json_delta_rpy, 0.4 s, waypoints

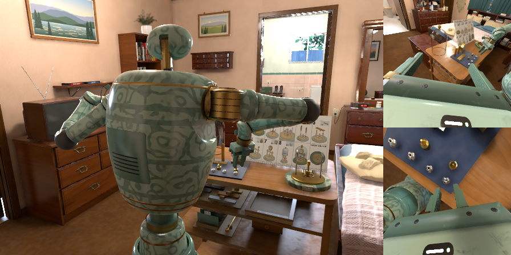R 427 -118 73, 14 24 -96, 87 -49 0, 30. L 277 454 331, 77 -59 -26, -63 -77 -11, 110. Base. Camera -656 -623 537, 79 57 -23, 58 -82 -2

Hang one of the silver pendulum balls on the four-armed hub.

{"right": {"position": {"x": 8.6, "y": 17.3, "z": -48.1}, "rotation": {"roll": 0.1, "pitch": 0.0, "yaw": 0.0}}, "left": {"position": {"x": -0.3, "y": -0.3, "z": 0.3}, "rotation": {"roll": 0.0, "pitch": -0.1, "yaw": 0.0}}, "base": {"forward": 0.0, "left": 0.2, "turn_left": 0.0}}
